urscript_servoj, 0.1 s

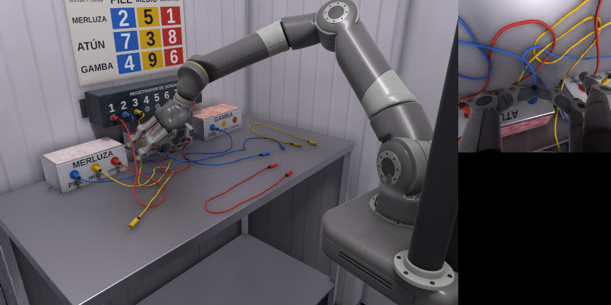R joints 22 46 59 91 -59 45 -60, 725 263 51, 37 31 -87, -19 95 26, 3, tips 0 -15 159, 30 94 177, 0 12 162, -30 94 176. Torso joints 680. Base. Camera -266 682 475, 76 -52 -39, -58 -82 -2
servoj([0.3777, 0.8108, 1.0266, 1.5886, -1.0229, 0.7790, -1.0475])
rq_move(250)
set_thumb([0.000, -0.015, 0.159])
set_index([0.030, 0.094, 0.177])
set_middle([0.000, 0.012, 0.162])
set_ring([-0.030, 0.094, 0.176])
set_torso([0.680])
set_base([0.000, 0.000, 0.0000])

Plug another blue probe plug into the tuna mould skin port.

servoj([0.3741, 0.8093, 1.0220, 1.5858, -1.0232, 0.7812, -1.0380])
rq_move(255)
set_thumb([0.000, 0.003, 0.147])
set_index([0.030, 0.095, 0.177])
set_middle([0.000, -0.016, 0.142])
set_ring([-0.030, 0.093, 0.177])
